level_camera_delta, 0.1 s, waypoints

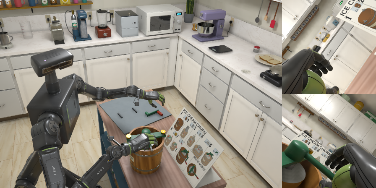R 58 907 932, 60 71 37, 60 -70 38, 35, tips 15 22 125, 21 71 125, 4 71 126, -13 72 122, -27 74 109. L 138 968 1378, 48 85 21, -88 47 8, 38, tips 15 -20 124, 21 -73 125, 4 -74 125, -12 -73 121, -28 -76 109. Base. Camera 1946, 1 54 84, 100 -1 0

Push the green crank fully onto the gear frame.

R500500500500500500501t500500500i500500500m500500500r500500500l500500500 L500512509496491504501t501500500i499499500m500499500r500501500l500500500 B500500500
